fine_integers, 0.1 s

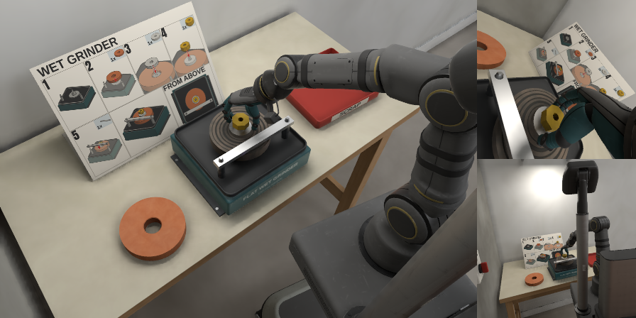R 441 183 147, -1 -1 -100, 79 61 -2, 50, tips 13 8 105, 20 70 105, 5 70 105. Base. Camera -126 464 881, 52 -25 -81, -42 -91 2
44126,18284,14726,-13782,-28153,223,4981,1285,763,10478,2038,6992,10526,501,7016,10504,0,0,0

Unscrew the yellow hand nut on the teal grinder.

44193,18423,14834,-17990,-25714,64,5045,1301,771,10480,2038,7011,10526,497,7082,10506,2,-8,1
